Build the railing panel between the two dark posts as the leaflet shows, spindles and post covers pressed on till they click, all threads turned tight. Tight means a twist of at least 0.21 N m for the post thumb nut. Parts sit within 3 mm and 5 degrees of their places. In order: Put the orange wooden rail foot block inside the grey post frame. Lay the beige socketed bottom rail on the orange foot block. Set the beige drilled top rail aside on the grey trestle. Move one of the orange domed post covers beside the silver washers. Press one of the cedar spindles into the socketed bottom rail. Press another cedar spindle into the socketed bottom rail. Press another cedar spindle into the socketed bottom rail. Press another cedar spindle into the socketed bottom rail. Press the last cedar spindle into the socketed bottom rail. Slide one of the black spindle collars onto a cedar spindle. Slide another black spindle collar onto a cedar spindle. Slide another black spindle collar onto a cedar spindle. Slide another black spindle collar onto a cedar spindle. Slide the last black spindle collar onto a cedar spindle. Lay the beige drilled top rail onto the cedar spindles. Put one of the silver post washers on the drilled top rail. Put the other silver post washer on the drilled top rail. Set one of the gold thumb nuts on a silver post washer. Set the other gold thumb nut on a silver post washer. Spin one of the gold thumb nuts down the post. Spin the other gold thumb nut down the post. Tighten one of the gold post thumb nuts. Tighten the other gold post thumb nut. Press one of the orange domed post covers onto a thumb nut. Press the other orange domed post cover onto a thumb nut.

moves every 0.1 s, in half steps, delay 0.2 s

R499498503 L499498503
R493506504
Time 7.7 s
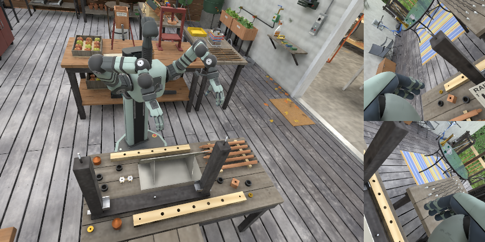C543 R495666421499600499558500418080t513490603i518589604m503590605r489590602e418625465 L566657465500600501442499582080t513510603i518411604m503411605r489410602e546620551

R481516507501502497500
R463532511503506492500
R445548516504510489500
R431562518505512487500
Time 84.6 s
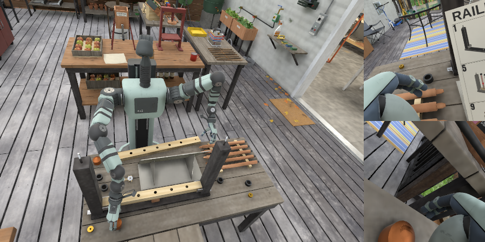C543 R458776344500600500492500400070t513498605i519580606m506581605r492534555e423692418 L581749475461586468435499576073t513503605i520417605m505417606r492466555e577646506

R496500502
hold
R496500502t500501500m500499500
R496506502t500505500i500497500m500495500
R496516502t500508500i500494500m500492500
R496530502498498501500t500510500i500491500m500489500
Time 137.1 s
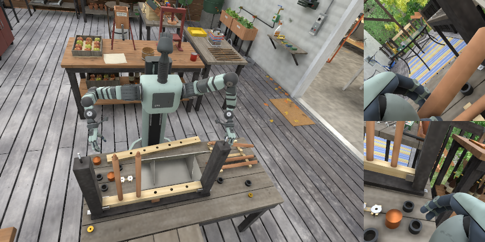C543 R414748440548587492483500401065t513500604i520578605m505578605r492534555e379721531 L614747465490595471470524592019t513477604i520445605m505445605r491464547e596645509

L475388450495498522500e422454496
L474390446496498524500e423466484
L472394442497498526500e437474493
L469396442497496526500
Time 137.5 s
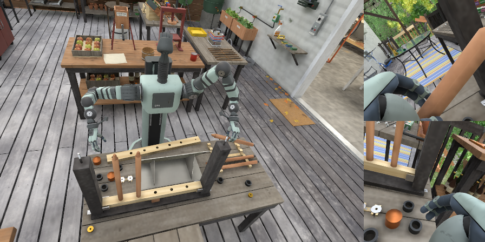C543 R414748440548587492483500401065t513500604i520578605m505578605r492534555e379721531 L609723456476591467464523590019t513477604i520445605m505445605r491464547e580632510

L467396441497496526500
L464398440498496528500
L461402439499498530500
L456406437501498533500
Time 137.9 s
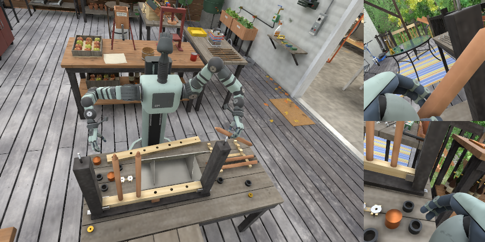C543 R414748440548587492483500401065t513500604i520578605m505578605r492534555e379721531 L601698442459584465458516589019t513477604i520445605m505445605r491464547e568627511

L452408439504496536500
L444410440505494538500
L437416444508492539500
L426422445509490540500
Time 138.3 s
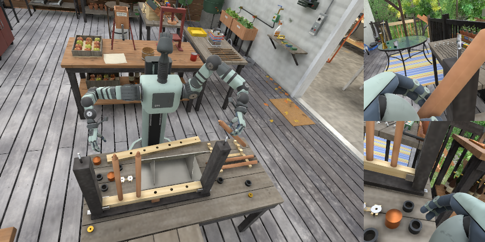C543 R414748440548587492483500401065t513500604i520578605m505578605r492534555e379721531 L592678428441573466454505589019t513477604i520445605m505445605r491464547e566626513

L420428445508488543500
L414434446505484542500
L409444446502480537500e456494488
L406452444495474531500
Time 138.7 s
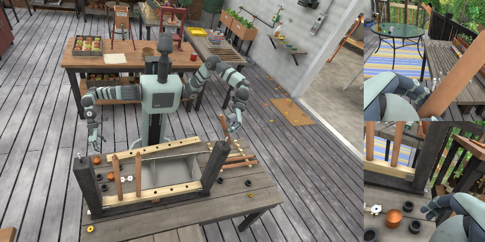C543 R414748440548587492483500401065t513500604i520578605m505578605r492534555e380721532 L576661416425557465449486585019t513477604i520445605m505445605r491464547e566626512

L402462441490470525500
L400480442482468518500
L399502443475466512500e395504494
L401528452472470507500e412508498
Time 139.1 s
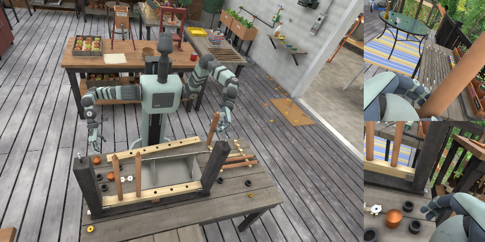C543 R414748440548587492483500401065t513500604i520578605m505578605r492534555e380721532 L556651403422538450440474576019t512477604i520445605m505445605r491464547e553624510

L402552463470476503500e443510492
L408570476472484502500e471512481
L413582487476490501500e488516466
L417590494480494501500e502524450
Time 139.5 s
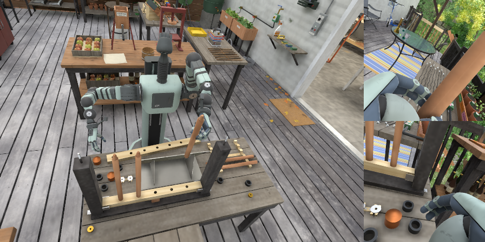C543 R414748440548587492483500401065t513500604i520578605m505578605r492534555e379721532 L535655391433522429426484566019t512477604i520445605m505445605r491464547e536625509

L420594499482496500500e514532433
L425594501483498502500e522544418
L430592503485500501500e524560408
L441586498487502502500e519570411
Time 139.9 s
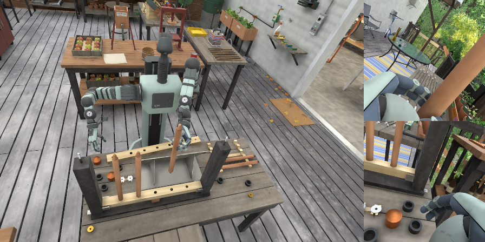C543 R414748440548587492483500401065t513500604i520578605m505578605r492534555e379721531 L519671389436512424423492564019t512477604i520445605m505445605r491464547e536630499

L454576489489502501500e512574421
L473560482491500500500e511566437
L489546477e511554454
L501530479e510538471
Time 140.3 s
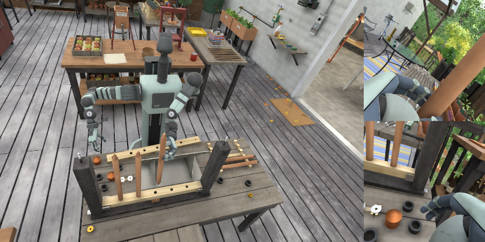C543 R414748440548587492483500401065t513500604i520578605m505578605r492534555e380721532 L504692388435503424424499565019t512477604i520445605m505445605r491464547e540643482

L505522487e511526481
L505514493e509518487
L503508496e509512491
L503504501e506508495
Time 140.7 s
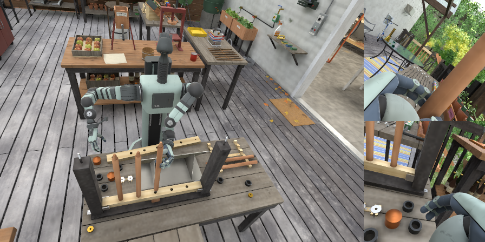C543 R414748440548587492483500401065t513500604i520578605m505578605r492534555e380721532 L502699383435501424424500565019t512477604i520445605m505445605r491464547e543652474

hold
L502498504
hold
hold
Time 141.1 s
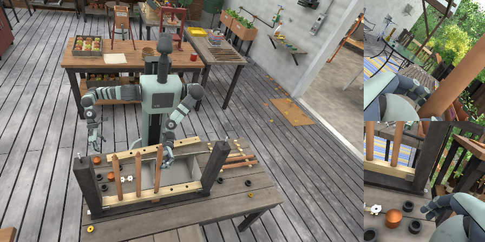C543 R414748440548587492483500401065t513500604i520578605m505578605r492534555e380721532 L502701382435501424424500565019t512477604i520445605m505445605r491464547e544653473

hold
hold
L504498503
hold
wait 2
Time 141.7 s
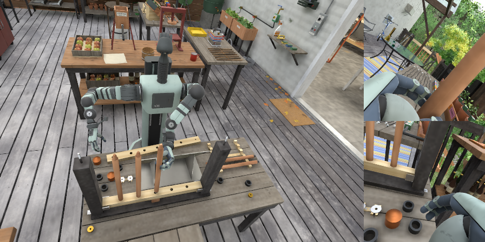C543 R414748440548587492483500401065t513500604i520578605m505578605r492534555e380721532 L502701382435501424424500565019t512477604i520445605m505445605r491464547e544653473

L500498504
hold
L498498505
L498498505
L498502505
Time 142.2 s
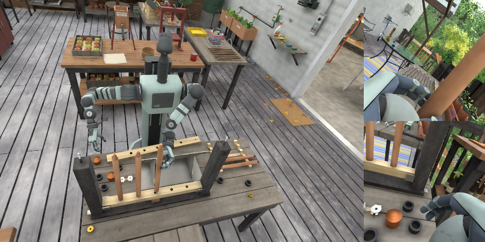C543 R414748440548587492483500401065t513500604i520578605m505578605r492534555e380721532 L502701383435501424424500565019t512477604i520445605m505445605r491464547e544653473

L498506505
L498508505
L500510504
L502510504
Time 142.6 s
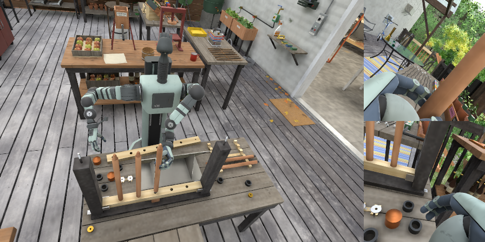C543 R414748440548587492483500401065t513500604i520578605m505578605r492534555e380721532 L502702383435501424424500565019t512477604i520445605m505445605r491464547e544654473

L504510503
L503508501
L503510501
L501510502
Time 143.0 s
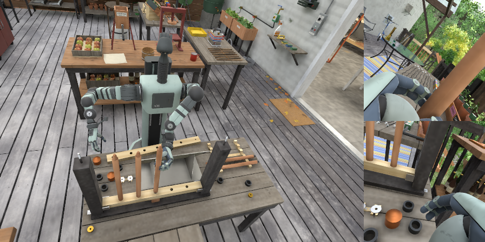C543 R414748440548587492483500401065t513500604i520578605m505578605r492534555e380721532 L502705383435501424424500565019t512477604i520445605m505445605r491464547e544655472

L503510501501500502500
L503508501
L504508500
L504510500
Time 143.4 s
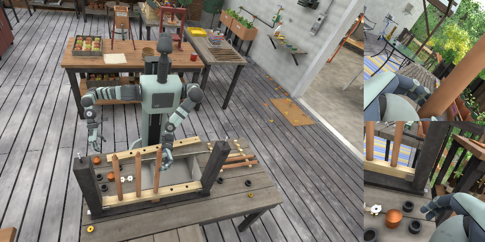C543 R414748440548587492483500401065t513500604i520578605m505578605r492534555e380721532 L502707383435501424424499565019t512477604i520445605m505445605r491464547e544657471

L503508501501500502500
hold
hold
hold
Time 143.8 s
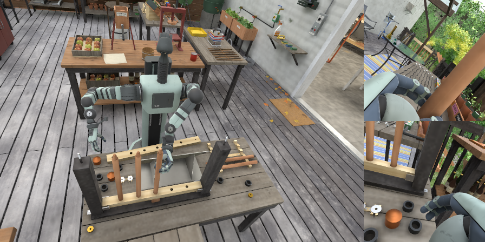C543 R414748440548587492483500401065t513500604i520578605m505578605r492534555e380721532 L502709383435501424424498565019t513477604i520445605m505445605r491464547e544658471

L501506502t505465483i497519492m499518491
L501512502t505463480i497521491m499519490r500499500e504510494
L501518502502500499500t505461480i496523491m499521490e509516491
L504522503t504461479e509518491
L504524503e505516493
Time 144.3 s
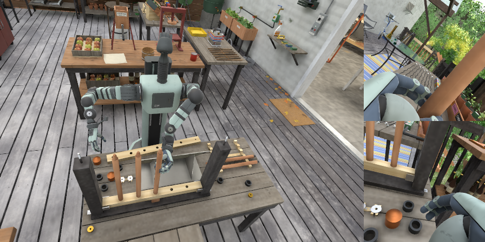C543 R414748440548587492484500401065t513500604i520578605m505578605r492534555e380721532 L502709383435500424424499565019t514477604i522446605m505445605r491464547e544659470

L502524504
L502522504
Lt501460478i491520491
hold
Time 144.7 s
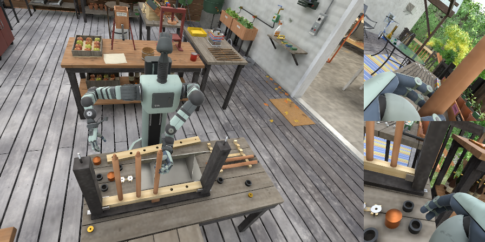C543 R414748440548587492483500401065t513500604i520578605m505578605r492534555e379721531 L502710382436500424424499564018t517478604i526446605m505446605r491463547e545661469

hold
Lt500469487i496516494m500516493
L503518505t500489497i500506499m500506498
L503516505t500501500i501500500m499500500
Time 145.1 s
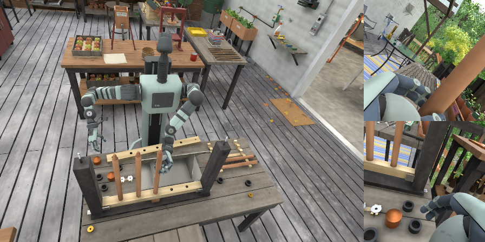C543 R414748440548587491483499401065t513500604i520578605m505578605r492534555e379721531 L502710382436500424424499564018t518477604i521446605m504446605r491463547e545661469

L504510505i501499500m499500500
L505500506t498500500m500499500
L507492510t498500500i500499500
L513490518498500501500t499501499i500497499m500497499
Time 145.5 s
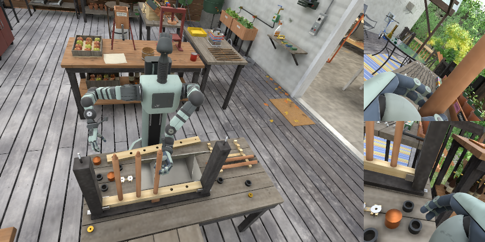C543 R414748440548587492483500401065t513500604i520578605m505578605r492534555e379721531 L502712382435501424424498565022t519479604i523445606m504444606r491463547e546661469

L522490527t498505499i500492499m500494499r500501502
L539490543499500498500t497506500i498492499m500492499r500502505
L555492558503500492500t496504501i497494500m501495500r501502505
L574492566509500482500i497498500r501502506
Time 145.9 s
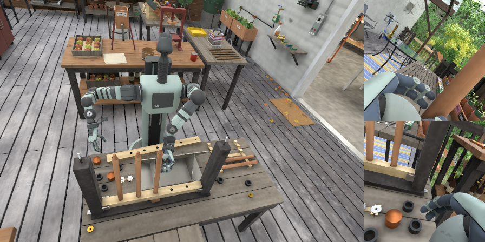C543 R414748440548587492484500401065t513500604i520578605m505578605r492534555e379721532 L505711385435501424424498565027t517481604i523441605m505441605r491464547e548659470

L584490568515502472500t498500500r500501504
L591490564523502460500i499501500
L596492560526502452500
L601494557526502452500r500500501
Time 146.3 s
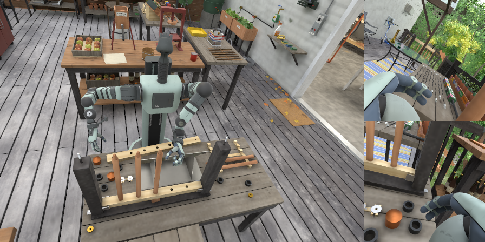C543 R414748440548587492484500401065t513500604i520578605m505578605r492534555e380721532 L519710398436514425424503565037t514485605i520435605m505436605r492466554e555647478

L605498556526504452500
L607502555524506453500
L605504556523508456500
L604508558520508459500
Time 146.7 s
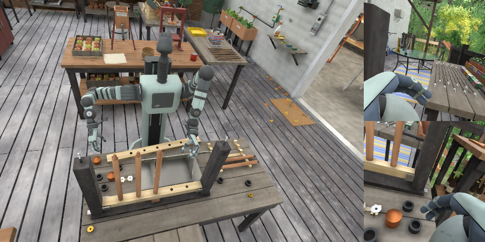C543 R414748440548587492483500401065t513500604i520578605m505578605r492534555e379721532 L540710410445548431429517568036t513485604i520436605m505436605r491466555e557632495

L603512561519510462500
L601520562518510464500
L600528560516510465500
L597538557516510468500
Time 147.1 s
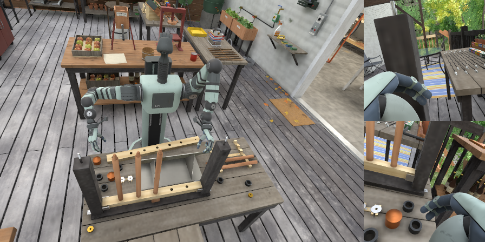C543 R414748440548587492484500401065t513500604i520578605m505578605r492534555e379721531 L560712421458569442438525574036t513485604i520436605m505436605r491466555e569628508

L594548556516510470500
L589558555515508472500
L584566555515508475500
L580574550513506476500
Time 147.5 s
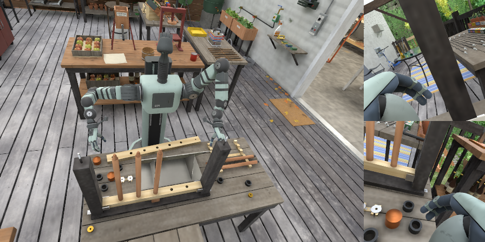C543 R414748440548587492483500401065t513500604i520578605m505578605r492534555e379721531 L583720435473585455452529583036t513485604i520436605m505436605r491466555e582631517

L575580548514506478500
L571588545512506479500
L567590545512506479500
L564594544511506481500
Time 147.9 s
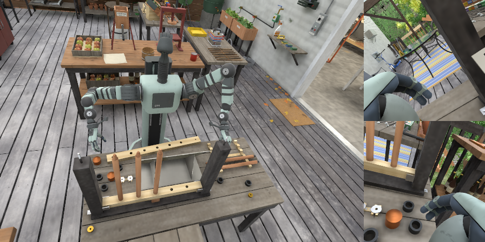C543 R414748440548587492483500401065t513500604i520578605m505578605r492534555e379721531 L598734444485592463460528587036t513485604i520436605m505436605r491466555e595639518

L559594544511508481500
L552596543509508482500
L545594538508506485500
L534588528505504488500
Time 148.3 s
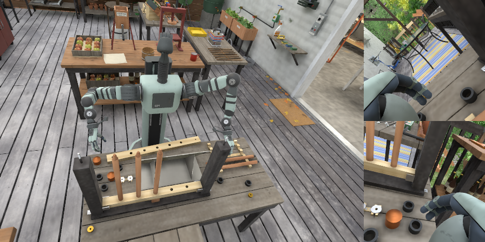C543 R414748440548587492483500401065t513500604i520578605m505578605r492534555e379721531 L614756454497596472470525592036t513485604i520436605m505436605r491466555e607654516

L523578520505502491500
L511558513
L503536505
hold
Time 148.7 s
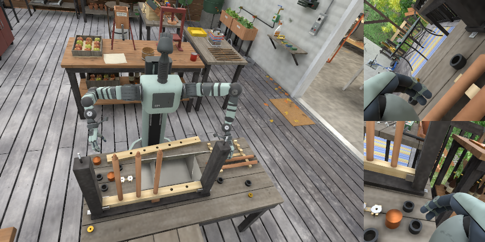C543 R414748440548587492483500401065t513500604i520578605m505578605r492534555e379721531 L622774460505597477475523594036t513485604i520436605m505436605r491466555e615670516

L498504501
hold
hold
L501498502
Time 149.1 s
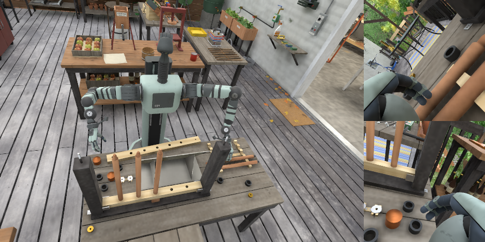C543 R414748440548587492483500401065t513500604i520578605m505578605r492534555e379721531 L622779461506597477475524594036t513485604i520436605m505436605r491466555e616675516

hold
L500502500
L500508500
L500520500
L500528500
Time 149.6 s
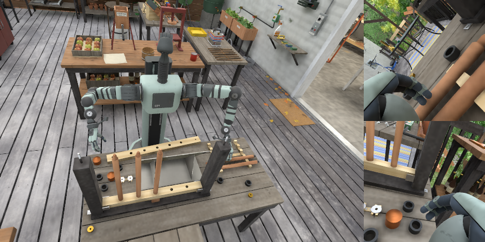C543 R414748440548587492483500401065t513500604i520578605m505578605r492534555e379721531 L622779461506597477475523594036t513485604i520436605m505436605r491466555e616675515

L500530500498500501500
L500524500
L500514500
hold
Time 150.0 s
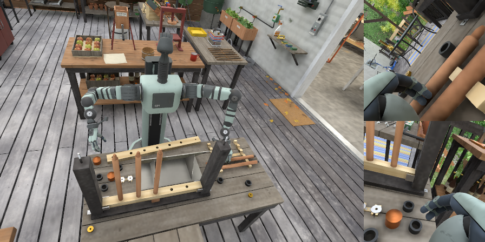C543 R414748440548587492483500401065t513500604i520578605m505578605r492534555e379721531 L622785460505597477475524594036t513485604i520436605m505436605r491466555e617680515

hold
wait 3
L497500499
hold
hold
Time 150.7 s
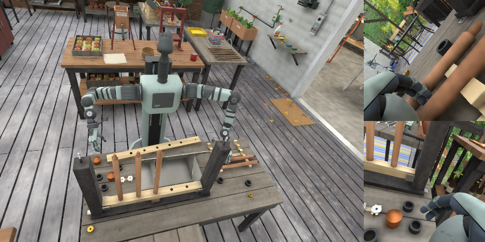C543 R414748440548587492483500401065t513500604i520578605m505578605r492534555e379721531 L622787460505597477475524594036t513485604i520436605m505436605r491466555e618682515

hold
Lt499497500i500503500m500504500
Lt499493500i500506500m500507500
Lt500490500i500509500m500510500
Lt500490500i500509500m500505500
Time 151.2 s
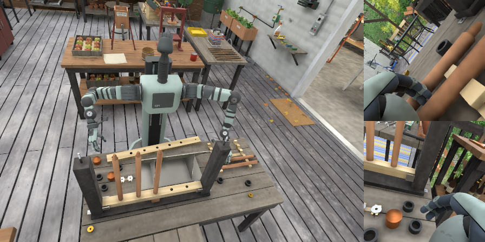C543 R414748440548587492483500401065t513500604i520578605m505578605r492534555e379721531 L622787460505597477475524594035t513485604i520437605m505437605r491466555e617683514

Lt500497500i500504500m500505500
Lt500496499i500501500m500503499
Lt501485495i499506498m499508497r500500498
Lt503474490i498511496m499512494
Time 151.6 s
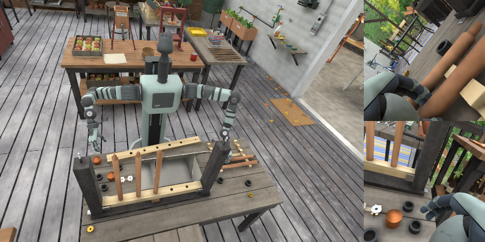C543 R414748440548587492483500401065t513500604i520578605m505578605r492534555e379721531 L622787460505597477475524594022t513479605i520444606m506444606r491466555e617683514

Lt503473489i498512496m499513494r500500497
Lt503473490i498513496m499515494
Lr500500498
Lm500515494r500500498
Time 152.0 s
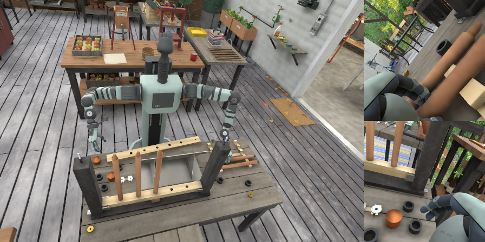C543 R414748440548587492483500401065t513500604i520578605m505578605r492534555e379721531 L622787460505597477475524594019t513477604i519445605m505445605r491466553e617683514

Lt503473489r500500498
L499492503
L499482503i499513496m499514494r500500498
L498466501
L498446501500502500500
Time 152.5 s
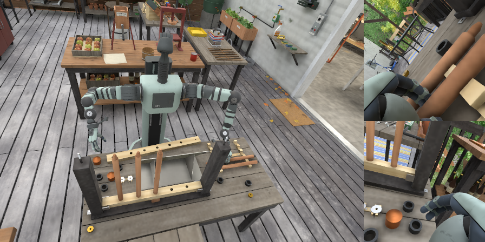C543 R414748440548587492483500401065t513500604i520578605m505578605r492534555e379721531 L622787460505597477475524594019t512477604i519445605m506445605r492466550e617682515

L499424503497502504500r500499498
L499408503495502507500
L495396503492504511500
L491388500489504514500
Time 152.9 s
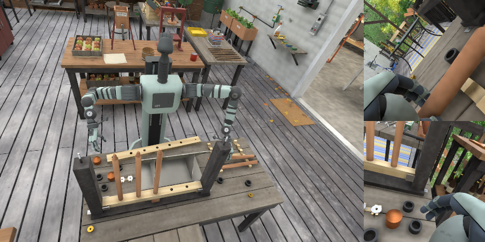C543 R414748440548587492483500401065t513500604i520578605m505578605r492534555e379721531 L622776460504597476476524594019t513477604i519445605m505445606r492466549e616672516

L486386494487504520500r500499499e465422533
L477386485484502521500e460430522
L470388475482500522500e452436497
L464392467480498523500e446440475
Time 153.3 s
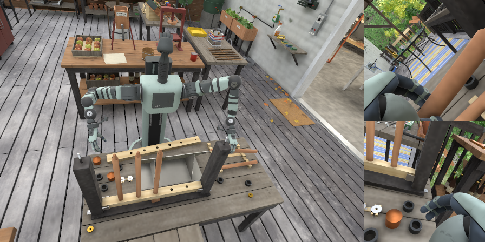C543 R414748440548587492483500401065t513500604i520578605m505578605r492534555e379721531 L620754460493595469475529593019t513477604i519445605m505445606r491465547e609655521

L458396460480498523500e441448466
L457398457481496525500e436452460
L459398458483496524500e433454468
L459394458483496524500e430456474
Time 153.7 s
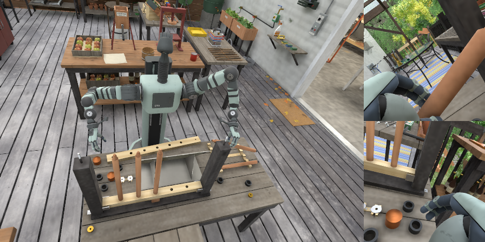C543 R414748440548587492483500401065t513500604i520578605m505578605r492534555e379721531 L613733454480589458470535589019t513477604i519445605m505445606r491464547e598642518

L462392463485496525500e424460477
L466390467490496525500e421460488
L471388472493496526500e426462507
L473386477495496527500e427468505
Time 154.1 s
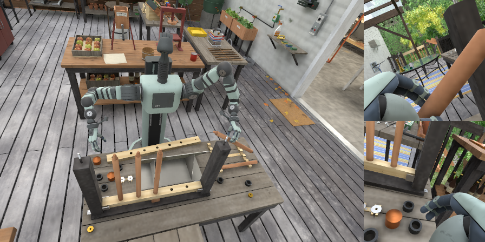C543 R414748440548587492483500401065t513500604i520578605m505578605r492534555e379721531 L603709443465577446459539582019t513477604i519445605m505445606r491464547e583633512

L474384484496496529500e431472509
L473384486497498530500e443476521
L467388487496500533500
L457394485496500538500
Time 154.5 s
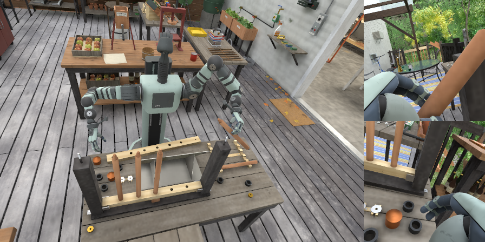C543 R414748440548587492483500401065t513500604i520578605m505578605r492534555e379721532 L597685438453567443450533580019t513477604i519445605m505445606r491464547e567626513

L444406481493502541500
L429422477489504541500e464494504
L414442470485506543500e459498489
L403462465482506545500e460500482
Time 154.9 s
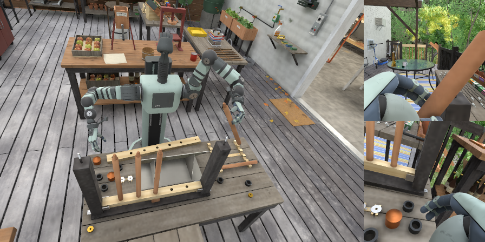C543 R414748440548587492483500401065t513500604i520578605m505578605r492534555e379721531 L587663434438552441443521579019t513477604i519445605m505445606r491464547e559622520

L396478460479506544500e467502483
L395494458479506539500e472504478
L396510455480506536500t502474490m500515493r500499500e473510467
L397524452481504534500
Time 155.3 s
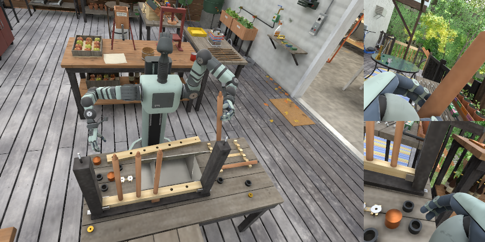C543 R414748440548587492483500401065t513500604i520578605m505578605r492534555e379721531 L567653426424522440441513580019t513477604i519445605m505445606r491464547e551622517

L401538452485502528500
L408548453487498524500e470522448
L420558454492496520500e490520456
L432564457498492514500e514518464
